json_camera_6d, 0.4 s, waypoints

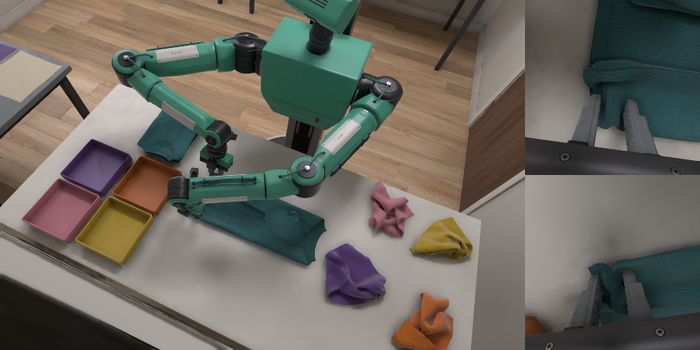R -177 5 1182, -14 67 73, 91 38 -17, 24. L -238 123 1110, 2 36 93, 91 38 -16, 26. Base. Camera 1049, 4 -50 -86
{"right": {"position": [-0.177, 0.005, 1.182], "rotation": [0.389, -0.635, 0.667, 0.910, 0.379, -0.170], "gripper": 0.024}, "left": {"position": [-0.238, 0.123, 1.110], "rotation": [0.409, -0.855, 0.319, 0.912, 0.377, -0.161], "gripper": 0.026}, "base": [0.000, 0.000, 0.000]}

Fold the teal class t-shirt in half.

{"right": {"position": [-0.170, 0.009, 1.184], "rotation": [0.390, -0.635, 0.667, 0.910, 0.378, -0.172], "gripper": 0.014}, "left": {"position": [-0.231, 0.128, 1.110], "rotation": [0.409, -0.856, 0.316, 0.912, 0.375, -0.164], "gripper": 0.016}, "base": [0.000, 0.000, 0.000]}
